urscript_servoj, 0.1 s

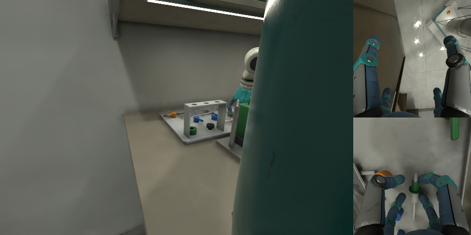R joints 35 128 -90 117 -97 27 101, 178 -669 26, 12 -24 -96, 3 97 -24, 39, tips 0 -26 123, 26 0 123, 0 26 123, -26 0 123. L joints 84 96 -58 114 -66 103 -48, 358 398 277, 0 0 -100, 0 -100 0, 126, tips 0 73 123, 73 0 123, 0 -73 123, -73 0 123. Torso joints 477. Base. Head -60 20. Camera 123 -80 221, 47 -81 -35, -86 -51 0
servoj([0.6060, 2.2305, -1.5741, 2.0460, -1.6888, 0.4657, 1.7691]) # right
rq_move(177) # right
set_thumb([0.000, -0.026, 0.123]) # right
set_index([0.026, 0.000, 0.123]) # right
set_middle([0.000, 0.026, 0.123]) # right
set_ring([-0.026, 0.000, 0.123]) # right
servoj([1.4740, 1.6743, -1.0168, 1.9890, -1.1566, 1.7933, -0.8447]) # left
rq_move(0) # left
set_thumb([0.000, 0.073, 0.123]) # left
set_index([0.073, 0.000, 0.123]) # left
set_middle([0.000, -0.073, 0.123]) # left
set_ring([-0.073, 0.000, 0.123]) # left
set_torso([0.477])
set_base([0.000, 0.000, 0.0000])
set_head([-1.0393, 0.3574])

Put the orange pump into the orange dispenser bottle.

servoj([0.6227, 2.2710, -1.5417, 2.0441, -1.5838, 0.5065, 1.6615]) # right
servoj([1.4742, 1.6734, -1.0168, 1.9887, -1.1568, 1.7936, -0.8441]) # left
set_base([0.000, 0.000, 0.0005])
